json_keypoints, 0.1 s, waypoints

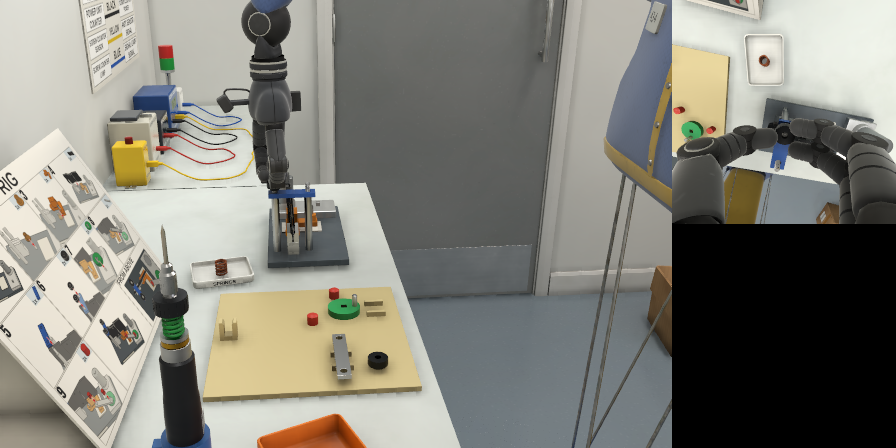R 726 -130 141, -1 1 -100, 20 -98 -1, 13, tips 0 -19 159, 15 16 160, -15 16 160. Camera 622 989 520, 0 -93 -38, -100 0 -1
{"arm": {"points": [726.9, -131.6, 261.4, 722.7, -114.2, 141.6, 729.3, -146.1, 141.2], "thumb": [0.0, -19.1, 159.0], "index": [15.2, 15.7, 159.9], "middle": [-15.2, 16.2, 160.0]}}

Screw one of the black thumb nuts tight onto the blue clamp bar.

{"arm": {"points": [728.5, -130.1, 259.1, 733.6, -121.1, 139.1, 722.5, -137.8, 139.1], "thumb": [0.0, -12.1, 156.0], "index": [15.2, 8.8, 156.2], "middle": [-15.2, 9.5, 156.7]}}
